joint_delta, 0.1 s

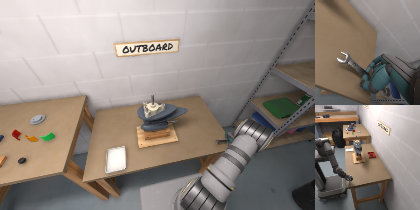R joints 60 62 -6 83 78 32 -115, 364 -421 34, 0 0 -100, 97 -24 0, 3, tips 15 27 91, 16 47 91, 6 37 53. Torso joints 541. Base. Head -12 44. Camera 20 140 817, 70 -15 -69, -21 -98 0

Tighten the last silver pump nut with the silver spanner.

R482439503558513471524497t501504498i500497499m500500500 B500500500 E500500
